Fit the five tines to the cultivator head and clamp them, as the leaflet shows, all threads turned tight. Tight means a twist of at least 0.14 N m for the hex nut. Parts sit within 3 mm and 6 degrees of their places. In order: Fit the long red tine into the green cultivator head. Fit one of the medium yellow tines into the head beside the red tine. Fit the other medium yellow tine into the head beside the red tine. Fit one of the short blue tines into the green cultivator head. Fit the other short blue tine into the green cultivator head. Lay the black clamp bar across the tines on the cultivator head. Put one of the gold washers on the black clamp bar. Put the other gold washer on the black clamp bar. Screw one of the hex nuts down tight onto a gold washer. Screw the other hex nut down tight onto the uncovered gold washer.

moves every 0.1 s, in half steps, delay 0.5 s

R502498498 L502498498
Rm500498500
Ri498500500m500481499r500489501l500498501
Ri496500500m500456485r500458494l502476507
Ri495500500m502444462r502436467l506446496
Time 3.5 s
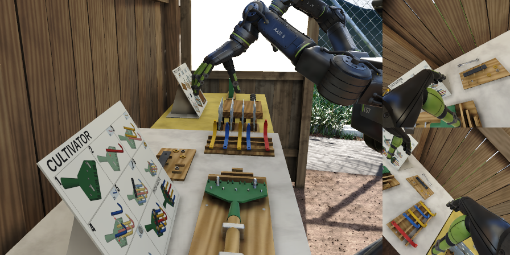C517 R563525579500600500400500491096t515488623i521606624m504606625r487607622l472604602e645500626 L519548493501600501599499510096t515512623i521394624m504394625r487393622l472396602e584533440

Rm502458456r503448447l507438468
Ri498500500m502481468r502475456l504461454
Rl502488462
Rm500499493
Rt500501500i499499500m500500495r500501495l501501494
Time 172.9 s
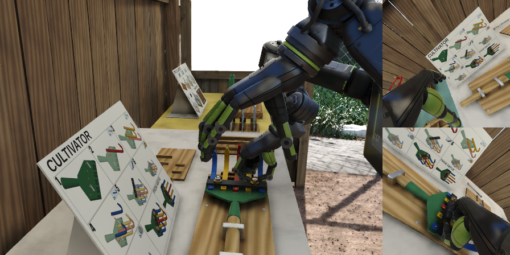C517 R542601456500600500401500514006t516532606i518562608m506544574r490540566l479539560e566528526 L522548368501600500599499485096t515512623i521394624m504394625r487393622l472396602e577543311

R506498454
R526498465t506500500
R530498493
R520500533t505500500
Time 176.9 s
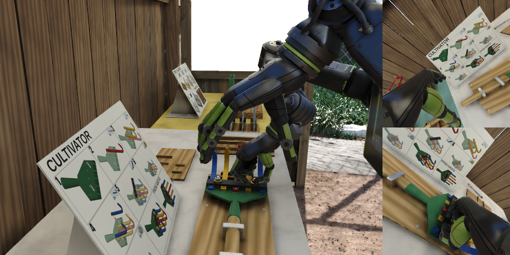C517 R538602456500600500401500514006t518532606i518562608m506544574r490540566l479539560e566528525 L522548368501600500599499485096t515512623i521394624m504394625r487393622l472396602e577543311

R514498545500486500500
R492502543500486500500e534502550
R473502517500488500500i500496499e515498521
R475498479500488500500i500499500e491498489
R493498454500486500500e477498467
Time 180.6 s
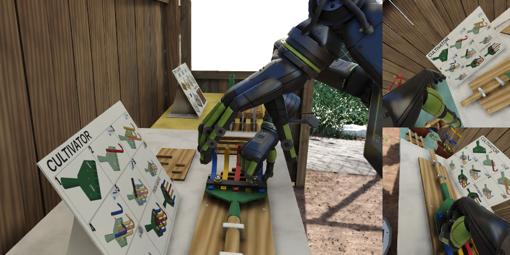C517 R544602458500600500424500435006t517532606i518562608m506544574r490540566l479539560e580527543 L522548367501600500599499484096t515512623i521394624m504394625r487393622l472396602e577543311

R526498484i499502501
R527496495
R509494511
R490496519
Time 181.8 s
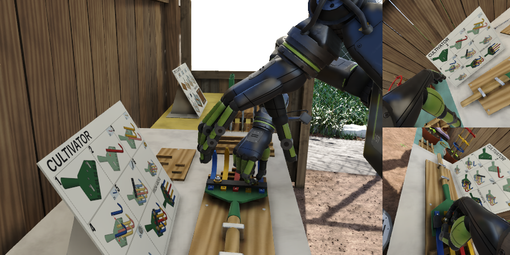C517 R541602459500600500434500425006t518532606i518563608m506544574r490540566l479539560e581526544 L522548368501600500599499484096t515512623i521394624m504394625r487393622l472396602e577543311

hold
R502498499
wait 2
Rt500503500i500497500
Rt500505500i501496500
R503500500i501496500
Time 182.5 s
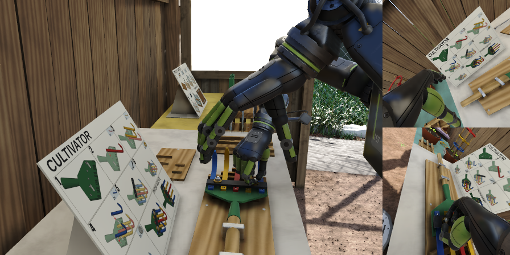C517 R541602459500600500434500425006t518532606i518562607m506544574r490540566l479539560e581526544 L522548368501600500599499484096t515512623i521394624m504394625r487393622l472396602e577543311

Rt500501500i500501500
Rt500503497i500495497m500500499r500500499l500500499
Rt501509494i501489494m500500497r500500497l500500497
Rt502515491i503484490
R501498502t502514493i503485492m500500497r500500497l501500497
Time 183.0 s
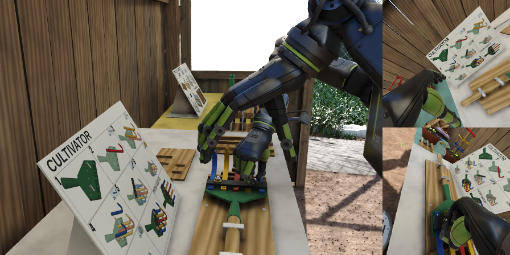C517 R541603458500600500434500425002t517535607i519560608m506544574r490540566l479539560e581526544 L522548368501600500599499484096t515512623i521394624m504394625r487393622l472396602e577543311

Rt502512494i503487493m500500497r500500497l501501498
Rt501513493i502486492m500500497l501501498
Rt501515492i501485491m500500497r500500497l500500498
Rt502516491i500485490m500500497l500500498
Ri500484490m500500497r500501497l500500498
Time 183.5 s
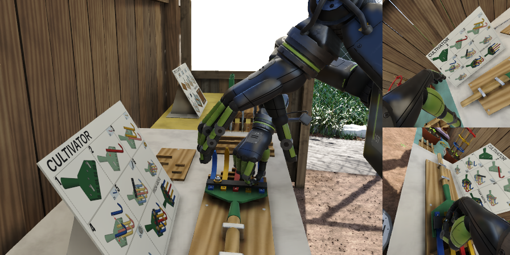C517 R541603458500600500434500425002t518535606i519560608m506544572r490540563l479539557e581526544 L522548368501600500599499484096t515512623i521394624m504394625r487393622l472396602e577543311

Rm500500497r500501497l500501498
R500500503500512500500m500500497l500501498
R500500503500528500500
R498500504500530500500t505517491m500501498r500501499l500501499
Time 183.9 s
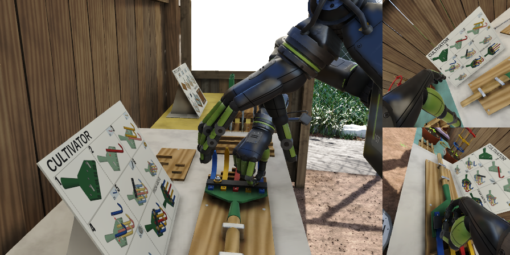C517 R541602458500600500434500425001t517535606i521559608m506544568r490540560l479540554e581526544 L522548368501600500599499484096t515512623i521394624m504394625r487393622l472396602e577543311

R498498504500522500500
hold
Rt507517490r499501499
R497498505500502503500
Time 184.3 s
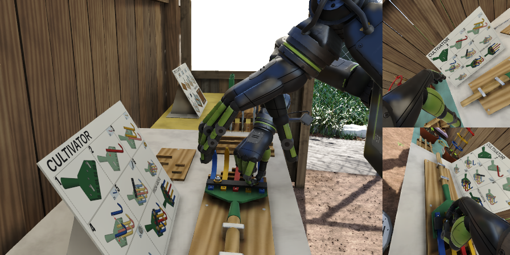C517 R541602458500600500427500431002t515535606i519559608m506544564r490541557l478541552e580527543 L522548368501600500599499485096t515512623i521394624m504394625r487393622l472396602e577543311

hold
R497498505500502500500
hold
hold
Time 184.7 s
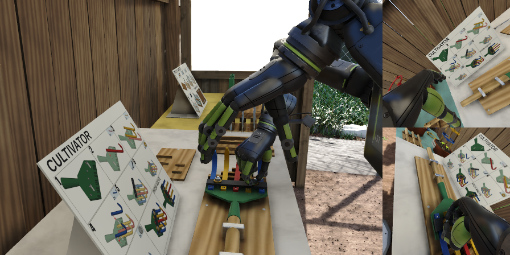C517 R542602458501600500421500438002t514535606i519559608m506545563r490542557l478542551e579527543 L522548368501600500599499485096t515512623i521394624m504394625r487393622l472396602e577543311

R498500507500514500500
R496500508500524500500
R496500508501520502500
hold
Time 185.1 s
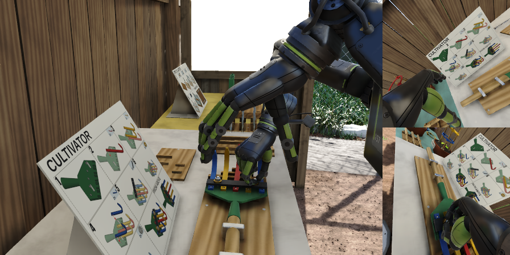C517 R541602458500600500421500438002t515535606i519559608m506545563r490543556l478542551e579528543 L522548368501600500599499484096t515512623i521394624m504394625r487393622l472396602e577543311

hold
hold
R500498503500500500500
hold
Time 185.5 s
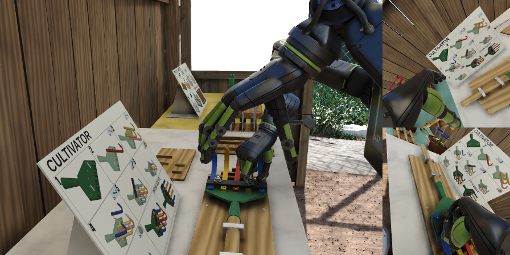C517 R542602457500600500415500447002t515535606i519559608m506545563r490543556l478542551e578528542 L522548367501600500599499485096t515512623i521394624m504394625r487393622l472396602e577543311

Rt508517490
hold
R501498502500500500500
Rt501514492
Rt498507496i503486491
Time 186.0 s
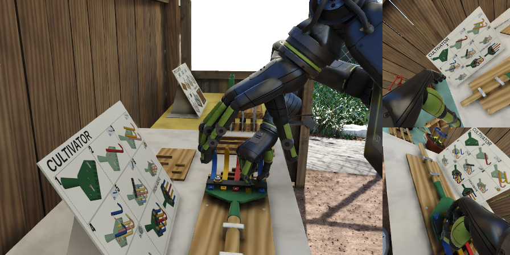C517 R542602457500600500415500447002t515535606i519559608m506545563r490543556l478542551e578528542 L522548368501600500599499484096t515512623i521394624m504394625r487393622l472396602e577543311

hold
Rt498507496i503486492
Rt498502499i502491495m500500502r500499502l500500501
Rt497492504i500501499m500499507r500498506l501499503
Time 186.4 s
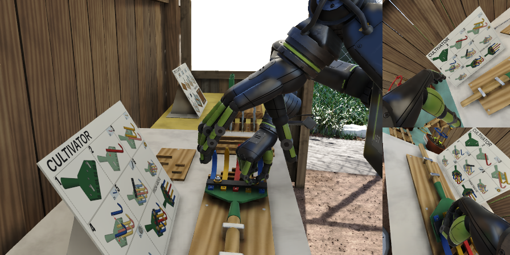C517 R541602457500600500415500447000t522544602i519555606m506545563r490543556l478542551e578528542 L521548367501600500599499485096t515512623i521394624m504394625r487393622l472396602e577543311

Rt496487504i499507501m500500508r501497507l501498505
Rt496487504i498508500m500500506r500499507l501498507
Rt496487504i499507501m500501504
Rt497493501i499502500r500501503l500499503
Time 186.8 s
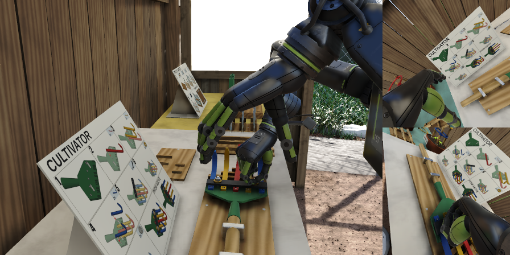C517 R541602457500600500415500447000t521545603i519555607m506545563r490542556l478542551e578528542 L522548367501600500599499485096t515512623i521394624m504394625r487393622l472396602e577543311

Rt499499500m500500502
Rt500501499i500499500r500500501
Rt501502499
R503498503500496500500m500499501
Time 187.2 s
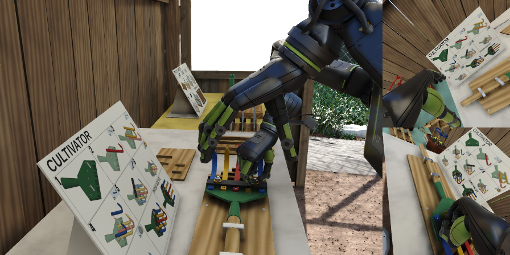C517 R542602457500600500415500447002t519535606i518561608m506544570r490540563l479540556e578528542 L522547368501600500599499484096t515512623i521394624m504394625r487393622l472396602e577543311

R499500508500484500500
R496500511500470500500
R498500510500456500500m500500501
R501498504500444500500e513466500
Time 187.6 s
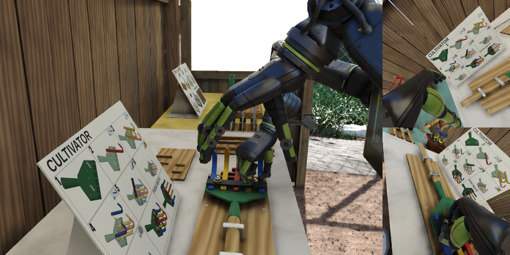C517 R541602457500600500415500447009t517530607i518563608m506544573r490540566l479539559e578528542 L522548368501600500599499484096t515512623i521394624m504394625r487393622l472396602e577543311

R501498502498442501500
R500496500498444501500e501520510
R501498502498446501500e498566523
R503498503497464500500
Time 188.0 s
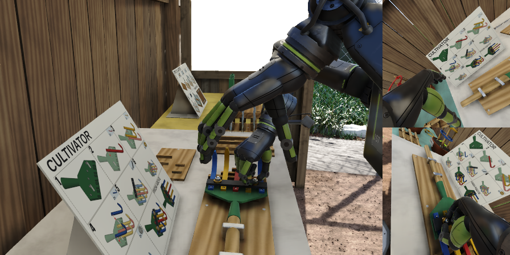C517 R541603459500600501425501434007t518531606i518563608m506543574r490540566l479539559e580527544 L522548368501600500599499484096t515512623i521394624m504394625r487393622l472396602e577543311

hold
R504498502500496500500
hold
hold
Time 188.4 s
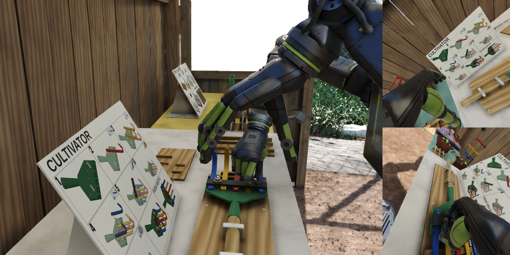C517 R540603459500600501453501412007t518531606i518563608m506543574r490540566l479539559e581526544 L522548367501600500599499485096t515512623i521394624m504394625r487393622l472396602e577543311

Rt500501501i500499500
R503498500t500505500i501495500
R503498497
R504498499501500502500i500500499
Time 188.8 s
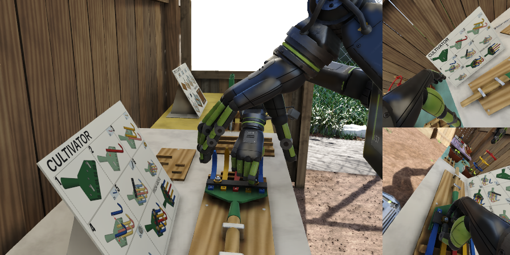C517 R540603459500600500468500405007t518531606i518563608m506543574r490540566l479539559e581533546 L522548368501600500599499484096t515512623i521394624m504394625r487393622l472396602e577544311

Ri500502499
Rt500500499i500496498m500500499
R501498502500504500500t501506496i502488496m500500497r500500497l500501498
R501500502500516500500t502512493i503483492l501500497
R501500502500530500500t502513492i504484491m500500497r500500497l501501497
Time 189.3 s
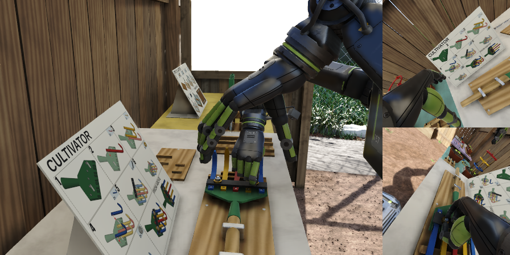C517 R541603458500600500468500405002t518535606i518560608m506543574r490540566l479539559e581533546 L522548368501600500599499484096t515512623i521394624m504394625r487393622l472396602e577544311

R503500503500538500500t502515491i503483490m500500497r500500497l501501498
R503500503500540500500m500500497r500500497l501500498
R501500504500538500500m500500497l500500498
R501500504500534500500m500500497r500500497l500500498
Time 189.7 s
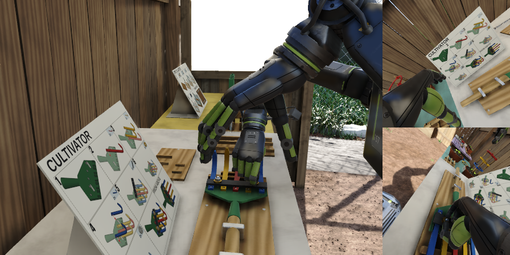C517 R541603458500600500466500406001t518535605i518559608m506543572r490540565l478539558e581531546 L522548368501600500599499484096t515512623i521394624m504394625r487393622l472396602e577544311

R501500504500522500500
Rm500500497r500501497l500501498
hold
hold
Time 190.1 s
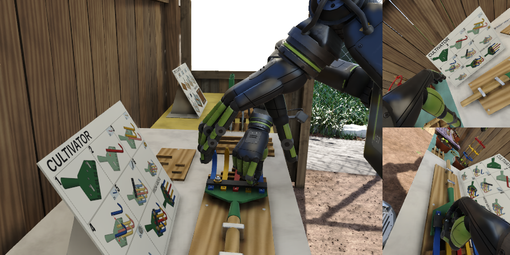C517 R541602458500600500442500418001t516535606i518559608m506544569r490540561l479540555e581527544 L522548368501600500599499485096t515512623i521394624m504394625r487393622l472396602e577544311

Rt503508496i501491495
R501498504t500500501i500499500m500500501r500499501l500499501
Rt500498501i500502500
R501494504t500495501i500504500
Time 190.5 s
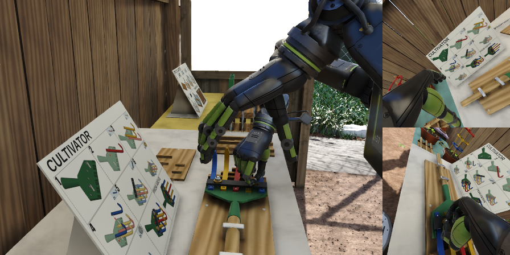C517 R541602458500600500433500426001t515535606i519559608m506544566r490540559l479540553e581528544 L522548368501600500599499485096t515512623i521394624m504394625r487393622l472396602e577544311

R501482504t500488499i499512499m500500503r500500502l500500502
R501468502500502500500t499484501i498519499m500500505r500500503l500500503
R501458502500510500500t500487501i498514500m500500506r500500503l500500503
R502456506500520500500t500492501m500500505l500500503
R499458511500528500500i499501500m500500504r500500502
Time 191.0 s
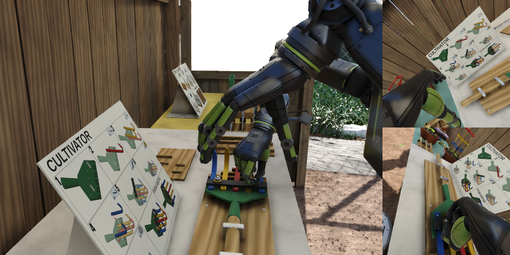C517 R541602458500600500432500426003t515534606i518560608m506544565r490540558l478540553e581527545 L522548368501600500599499484096t515512623i521394624m504394625r487393622l472396602e577544311

R496466514500532500500t501499500r500500502
R497470515500534500500r500500502l501500501
R496474517500532500500r500500502l501500501
R495476519501532502500r500500502
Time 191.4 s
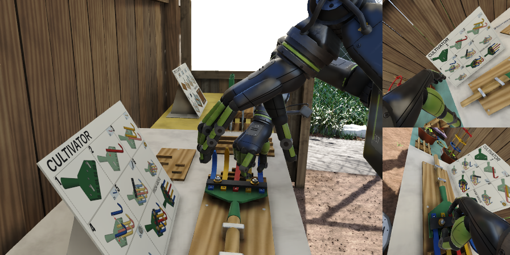C517 R541595459500600500429500430027t514518607i516578608m506543571r490540562l478540556e584523545 L522548368501600500599499484096t515512623i521394624m504394625r487393622l472396602e577544311

R495478522501532502500l500499501e506478495
R494480524500532500500e508476494
R492482528500532500500e507484496
R492486528502528499500l500500501
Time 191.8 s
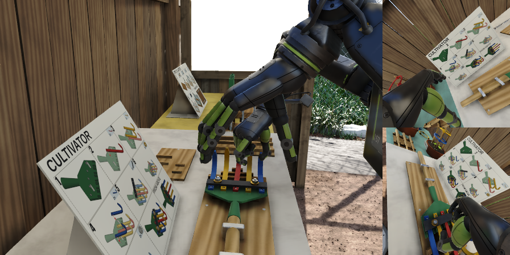C517 R540588462500600500414500449029t515516607i516578608m506543574r490540564l478540558e585520545 L522548368501600500599499485096t515512623i521394624m504394625r487393622l472396602e577544311

R493486526502522499500
R496490517500514500500
hold
hold
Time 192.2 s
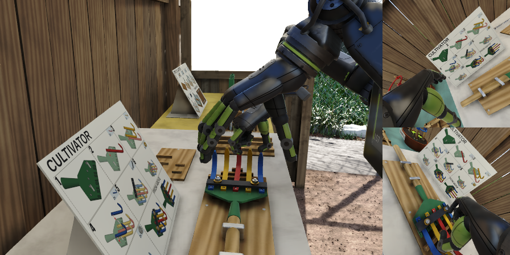C517 R538584466500600500405499468029t516517607i516578608m506543574r490540565l479539559e587516544 L522548368501600500599499484096t515512623i521394624m504394625r487393622l472396602e577543311

Rr500500501
hold
hold
hold
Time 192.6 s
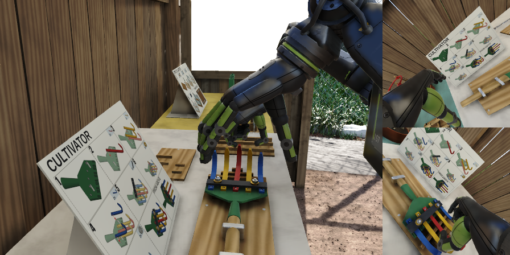C517 R536582471500600500401500485029t516517607i516578608m506543574r490540565l478539560e588515544 L522548368501600500599499484096t515512623i521394624m504394625r487393622l472396602e577543311

hold
hold
hold
hold
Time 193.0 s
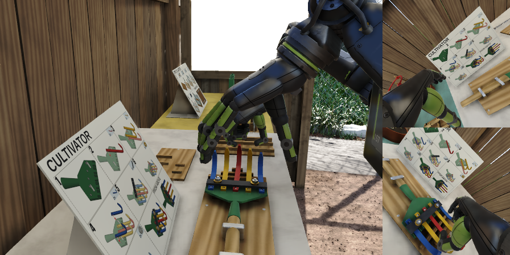C517 R536582470500600500401500485029t516517607i516578608m506543574r490540566l478539560e588515544 L522548368501600500599499485096t515512623i521394624m504394625r487393622l472396602e577543311

hold
hold
hold
hold
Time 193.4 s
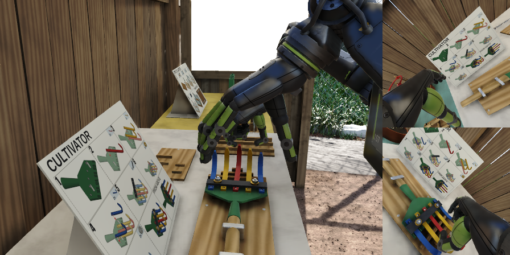C517 R536582470500600500401500485029t516517607i516578608m506543574r490540566l478539560e588515544 L522548368501600500599499485096t515512623i521394624m504394625r487393622l472396602e577543311

done
